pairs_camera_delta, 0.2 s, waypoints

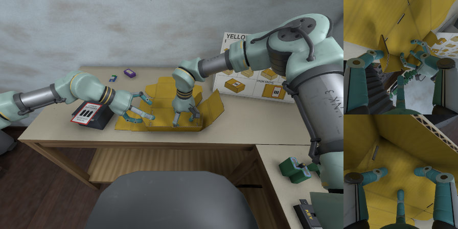R 47 23 654, -1 66 75, -100 -1 0, 65, tips 0 -40 143, 34 21 143, -36 21 143. L -102 -6 574, 70 34 63, 14 -93 35, 79, tips 0 47 147, 43 -25 146, -40 -24 146. Base. Head 0 48. Camera 516, 0 -67 -74

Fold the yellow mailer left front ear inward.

R: position x=+2 y=+12 z=+10 rotation rx=-0.2 ry=+0.5 rz=-0.3 grip=+5 thumb thumb_x=+0 thumb_y=-1 thumb_z=+1 index index_x=+1 index_y=+3 index_z=+3 middle middle_x=-1 middle_y=+3 middle_z=+1 | L: position x=+28 y=+1 z=-7 rotation rx=-0.1 ry=+9.4 rz=+11.1 grip=-2 index index_x=-4 index_y=+3 index_z=+0 middle middle_x=+0 middle_y=+0 middle_z=+0 | base forward=+0 left=+0 turn_left=+0.0 | head pan=-0.1 tilt=+0.0
